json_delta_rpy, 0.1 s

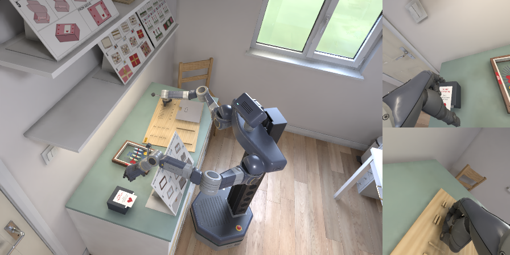R 362 -765 6, -1 -4 -100, -34 -94 4, 0, tips 18 34 106, 19 56 108, 6 43 68, -10 40 60, -21 40 54. L 692 41 201, 1 -14 -99, -100 8 -2, 64, tips 15 7 125, 15 -101 125, 6 -44 74, -9 -40 66, -21 -40 60. Base. Camera 694 877 1422, -24 -67 -70, -96 25 9

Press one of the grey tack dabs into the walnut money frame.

{"right": {"position": {"x": 0.9, "y": 0.5, "z": 9.7}, "grip": 0.01}, "left": {"grip": 0.66}}
